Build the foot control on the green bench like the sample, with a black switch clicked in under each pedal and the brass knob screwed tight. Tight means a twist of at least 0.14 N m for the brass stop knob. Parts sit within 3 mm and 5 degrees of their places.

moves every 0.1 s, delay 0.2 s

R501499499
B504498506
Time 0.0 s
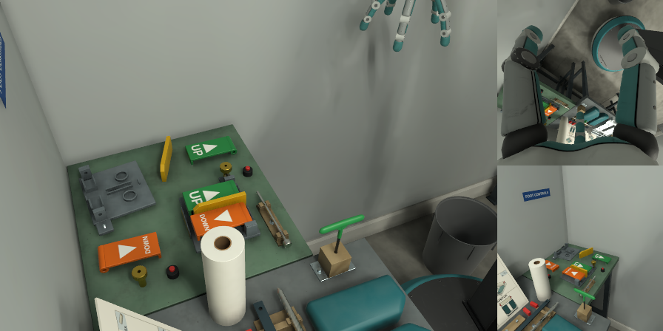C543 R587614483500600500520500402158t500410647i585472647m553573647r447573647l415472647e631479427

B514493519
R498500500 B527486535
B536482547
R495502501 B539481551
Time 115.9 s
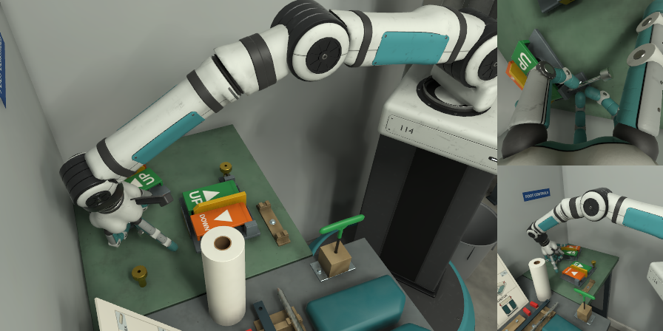C543 R438681403500590543424528442015t500484632i610464632m510512632r491513633l393465634e525582411

R507473494499524511500l497499497
R505471498498536517500i502499498
R505469499497541519500
R505469499497543520500
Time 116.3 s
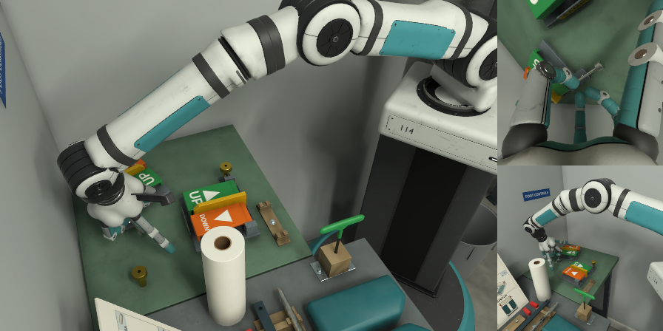C543 R441671400500591542408516465015t500484632i611464631m510512632r491513633l394466635e528573411

R508473498497545520500i501500499
R511478496497545519500
R516488494497544518500
R520498493497543518500
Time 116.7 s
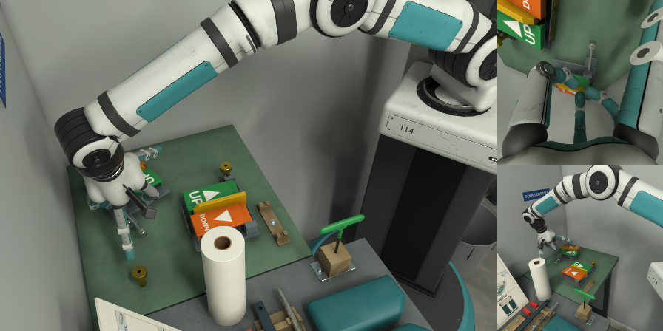C543 R444659399498593538406486530015t500484632i612463630m510512632r491512633l394466636e533562412

R517510494497544517500i502499498
R511520496497545517500
R506527498497545517500
R504528499496545517500
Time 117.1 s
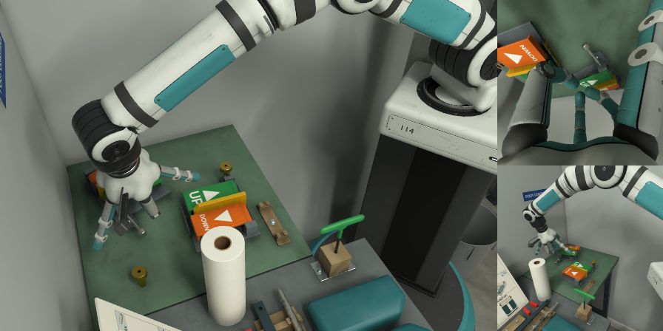C543 R450660396498594535452469582015t500484632i612464630m510512632r491512633l394466636e536558412

R504528500496544516500
R504526500497540515500
R503522500498530511500
R502520500498518506500
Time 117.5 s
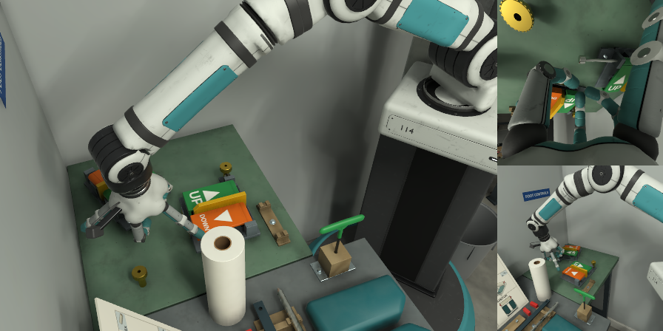C543 R452675396497595532529471591015t500484632i613463629m510512632r491512633l394466636e534562411

R500517502499508503500
R498514504
R496508506
R495502508
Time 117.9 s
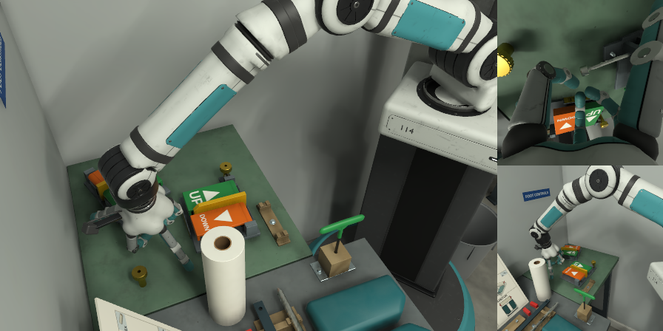C543 R452682396497595531546474585015t500484632i613463629m510512632r491512633l394466636e532566411

R494500509l495498496
R495499508500500501500l495498495
R497499505l495498495
Rl495498495
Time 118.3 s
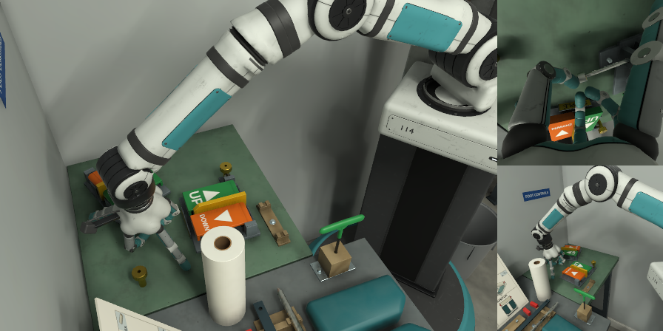C543 R449684399497595530546474585015t500484632i613463629m510512632r491512633l392465633e530567412

hold
Rl495498494
Rl495498495
R497499505l496499496
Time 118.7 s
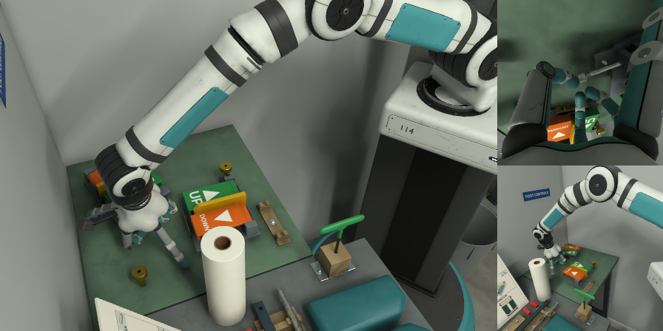C543 R449684400496595530546475585015t500484632i613463629m510512632r491512633l389464631e530568413

R493499510l498499498
R490499513
R489499514
R489499515
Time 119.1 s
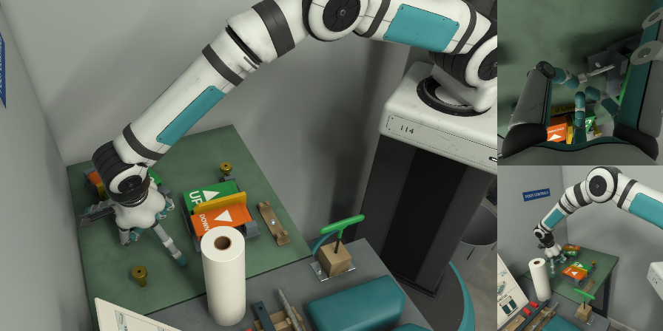C543 R446684403496595530546475585015t500484632i613463629m510512632r491512633l387463629e529569414

R489499514
R492498510
R495499508
R496499506
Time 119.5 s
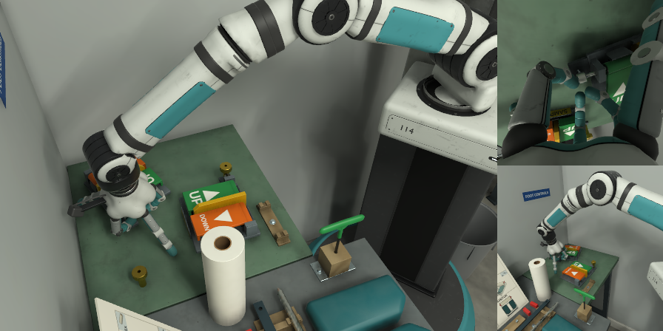C543 R441684409496595530546475585015t500484632i613463629m510512632r491512633l387463629e527572417

R497499505
R499498503
R500498502
hold
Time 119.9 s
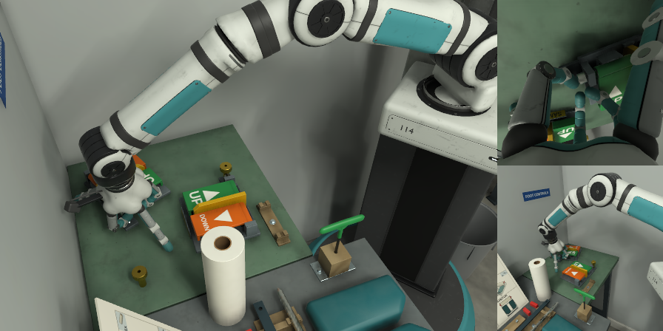C543 R439684411496595530546475585015t500484632i613463629m510512632r491512633l387463629e526573418

hold
Rt500501500
hold
hold
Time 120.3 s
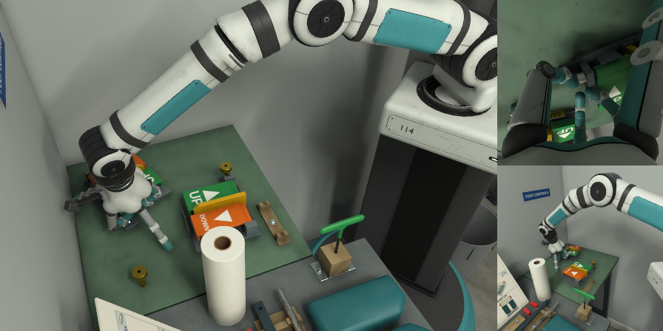C543 R439684411496595531546475585015t500484633i613463629m510512632r491512633l387463629e526573418

R502493499
R503487498
R504479498
R505475500
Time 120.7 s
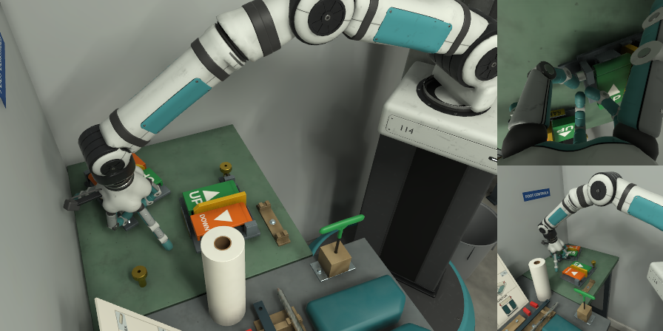C543 R439681411496595531546475585015t500485633i613463629m510512632r491512633l387463629e527571418

R510478503
R516487507
R516494507
R514497506
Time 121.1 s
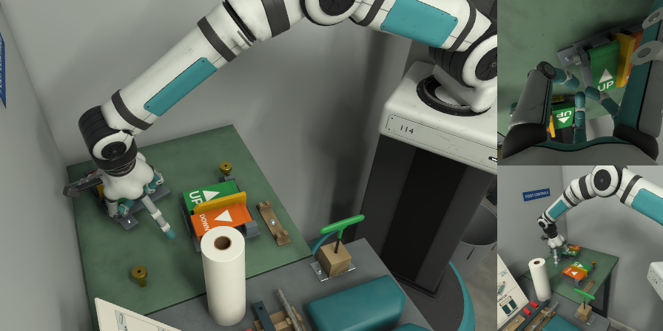C543 R443673412496595530546475585015t500485633i613463629m510512632r491512633l387463629e530562419

R509499504
hold
hold
R501499500
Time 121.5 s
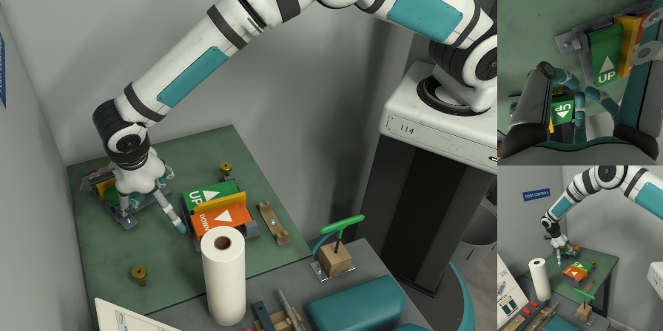C543 R447673414496595530546475585015t500485633i613463629m510512632r491512633l387463629e532559420

Rt500499500l501500500
Rt500491507i496501504m505507507r495507507l504502504
Rt500471515i488504510m518526517r481526516l512504509
Rt500448516i479507515m530542516r469542516l519507513
Rt500440506i477508513m536550506r463550506l521507512
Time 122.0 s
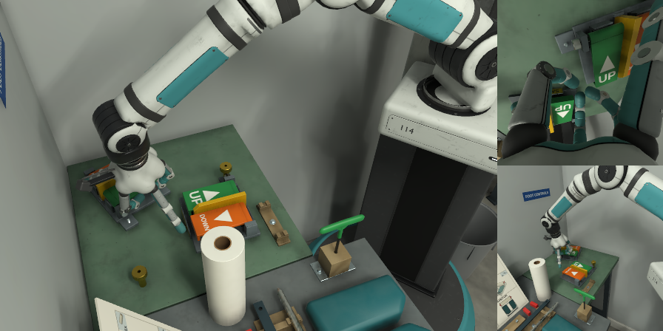C543 R447673414496595531546475585036t500473641i609464633m516521641r485521641l393465634e532559420

Rt500456499m527537498r473537498l515505508
Rt500477496i492503504
hold
Rt500497499i499500501m502503499
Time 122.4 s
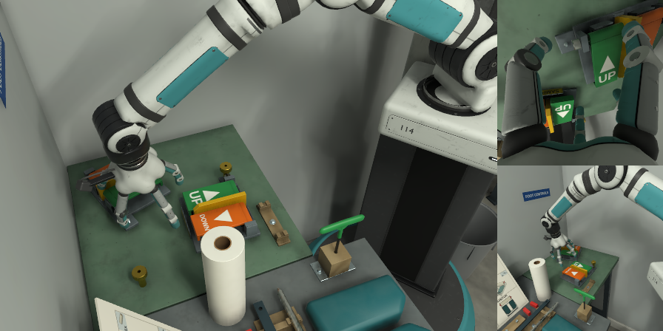C543 R447673414496595531546475585153t500415648i587472645m550568648r450568649l412472646e532559420

hold
R501498499t500505500i498501500m499499500r501499500l502501500
R501496495499495498500t500511500i494502500m497496500r503497500l506502500
R502493490498488496500t500512500i492503500m495493500r505494500l508502500
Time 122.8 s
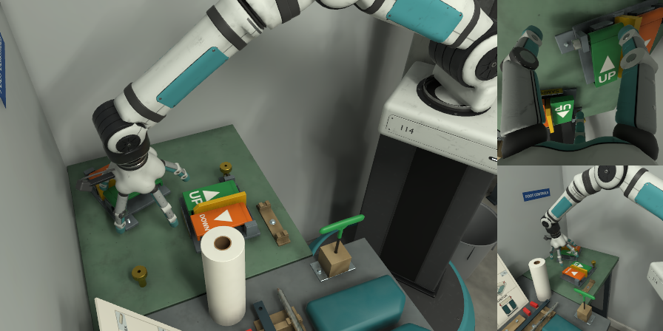C543 R447673414496595531546475585158t500410647i586472647m553573647r447572647l414472647e532559420

R502490483497480494500t500509500i491503500m494492500r505492500l509503500
R503489477496474492500t500506500i491503500m494492500r506492500l509503500
R503491473495470492500t500505500i490503500m494492500r506492500l510503500
R503495472495469492500i490503499m494492499r506492499l510503499
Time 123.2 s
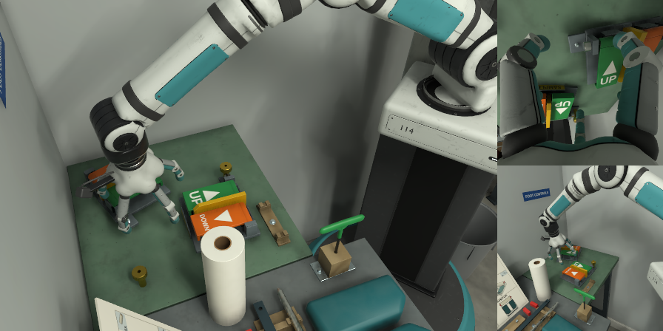C543 R447670407497596526523475594140t500424647i576476647m546564647r453564647l424475647e533558418

R503497471495469493500t500504499i490503499m494491499r506492499l510503499
R503499471494469493500t500506500i490503500m494491500r506492500l510503500
R503499471494469494500t500507500i490503500m494491500r506492500l511504500
R504499471494468495500t500508500i489503500m493491500r506491500l511504500
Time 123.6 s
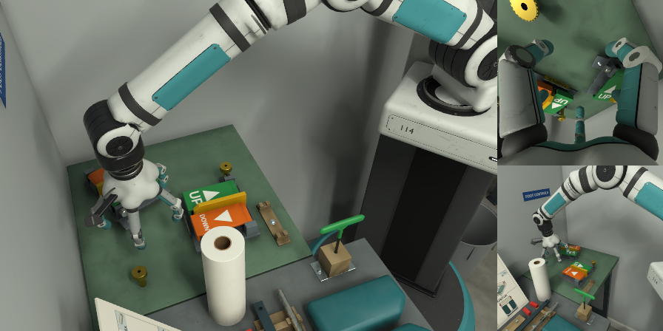C543 R448668394498598518474482595120t500430647i563479646m539554646r461554646l437479646e534559415

R504499471494468496500t500508500i489504500m493491500r507491500l511504500
R503501472494468497500t500508500i489504500m493491500r507490500l511503500
R503504472494469497500t500508500i489504500m493491500r507490500l511503500
R503506474495471498500t500508500i489504500m493490500r507490500l511504500
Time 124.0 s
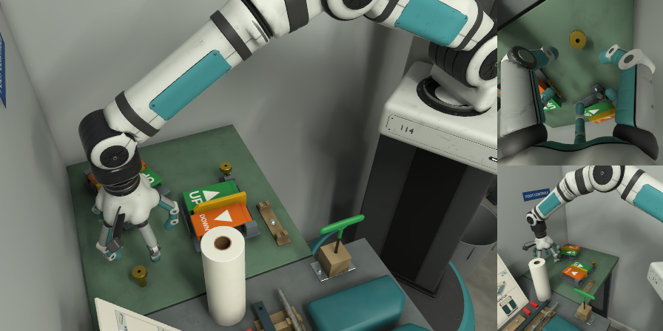C543 R449669381499600508431493572096t500440647i551484647m531543646r468544647l449484646e534561412

R502507481496477499500t500509500i489503500m493490500r507491500l511504500
R502505488497484500500t500510500i489503500m493490500r507491500l511504500
R502502494498492500500t500511500i489503500m493491500r507491500l511503500
Rt500511500i490503500m494492500r506491500l510503500
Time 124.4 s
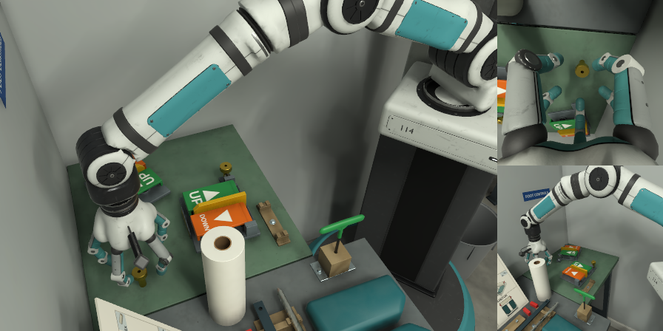C543 R450672371500600501409499540070t500450647i538488647m523532647r477532647l463488646e533564409

Rt500511500i495502500m497496500r503495500l505501500
Rt500511500i496502500m498497500r503496500l504501500
Rt500508500i499501500m499499500r501499500l501500500
Rt500508497i487504495m492489495r508489495l513505495
